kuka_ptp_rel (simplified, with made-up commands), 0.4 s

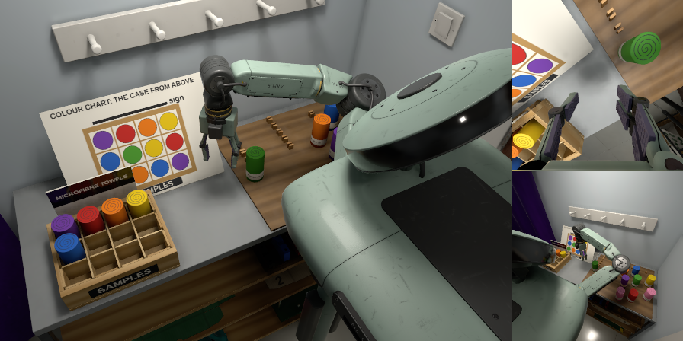R joints 44 109 -66 114 -61 102 113, 593 125 943, -1 1 -100, -59 -81 0, 64. Torso joints 546. Base. Camera -128 406 1709, 60 -32 -73, -45 -89 2

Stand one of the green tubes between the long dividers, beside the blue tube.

PTP_REL {A1 12.71, A2 -2.32, A3 1.09, A4 1.59, A5 -1.61, A6 1.35, A7 -7.86}
